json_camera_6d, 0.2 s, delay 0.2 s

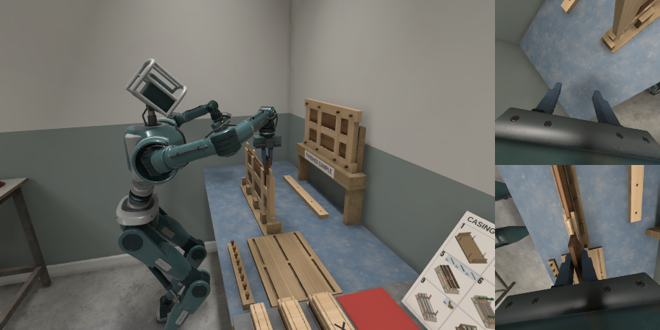R 85 -10 1212, 3 94 33, 98 -9 18, 15. L -124 -174 1730, 39 79 48, -59 61 -52, 59. Base. Camera 692, -3 -94 -33
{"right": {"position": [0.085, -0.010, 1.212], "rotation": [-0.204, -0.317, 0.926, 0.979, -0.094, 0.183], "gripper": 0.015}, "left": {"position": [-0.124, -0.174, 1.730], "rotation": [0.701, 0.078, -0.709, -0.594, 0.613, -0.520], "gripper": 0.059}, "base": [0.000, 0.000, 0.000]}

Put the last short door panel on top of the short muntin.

{"right": {"position": [0.087, 0.042, 1.230], "rotation": [-0.204, -0.317, 0.926, 0.979, -0.094, 0.183], "gripper": 0.000}, "left": {"position": [-0.124, -0.174, 1.730], "rotation": [0.701, 0.078, -0.709, -0.594, 0.613, -0.520], "gripper": 0.059}, "base": [0.000, 0.000, 0.000]}
